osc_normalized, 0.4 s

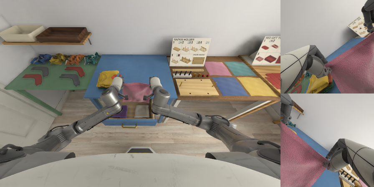R 597 -80 959, 50 4 -87, 86 8 50, 0, tips 17 42 133, 18 58 134, 7 48 68, -11 47 60. L 598 132 960, 50 -4 -87, -86 8 -50, 0, tips 17 -43 134, 17 -59 135, 7 -48 67, -11 -47 60. Base. Head 0 54. Camera 128 0 1500, 58 0 -81, 0 -100 0

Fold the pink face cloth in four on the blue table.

[0.214, -0.007, -0.063, 0.000, 0.000, 0.000, 1.00, 0.000, 0.000, 0.000, 0.000, 0.000, 0.000, 0.000, 0.000, 0.000, 0.000, 0.000, 0.000, 0.212, -0.009, -0.062, 0.000, 0.000, 0.000, 1.00, 0.000, 0.000, 0.000, 0.000, 0.000, 0.000, 0.000, 0.000, 0.000, 0.000, 0.000, 0.000, 0.000, 0.000, 0.000, 0.000, 0.000]
